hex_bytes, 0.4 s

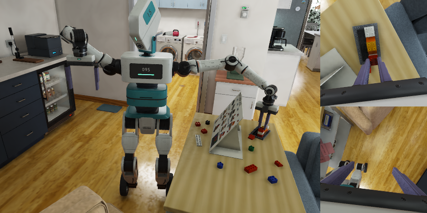R -386 418 1147, 0 100 0, -100 0 3, 128. L 696 736 1338, 0 100 0, 76 0 -65, 25. Base. Camera 812, 1 41 91, 100 -3 0

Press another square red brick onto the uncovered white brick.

800800800800800800000800800800800800800A2A800800800
